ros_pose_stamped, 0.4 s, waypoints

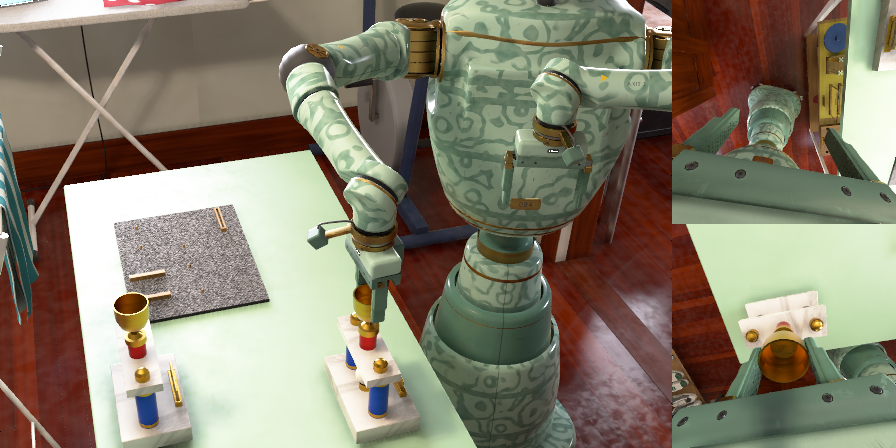R 562 -301 215, 0 0 -100, -92 -39 0, 53. L 348 -15 282, 0 0 -100, 0 -100 0, 110. Base. Camera 1662 -313 1139, -82 -3 -58, -5 100 1
right_pose: {position: {x: 0.5623, y: -0.3009, z: 0.2146}, orientation: {x: 0.833, y: -0.553, z: -0.001, w: 0.002}}
right_gripper: {position: 0.0527}
left_pose: {position: {x: 0.3485, y: -0.0155, z: 0.2825}, orientation: {x: -1.000, y: 0.000, z: 0.000, w: 0.000}}
left_gripper: {position: 0.1100}
base: {forward: 0.0000, left: 0.0000, turn_left: 0.000}

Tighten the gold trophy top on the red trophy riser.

right_pose: {position: {x: 0.5640, y: -0.3021, z: 0.2170}, orientation: {x: 0.701, y: -0.713, z: 0.001, w: -0.001}}
right_gripper: {position: 0.0637}
left_pose: {position: {x: 0.3487, y: -0.0156, z: 0.2823}, orientation: {x: -1.000, y: 0.000, z: 0.000, w: 0.000}}
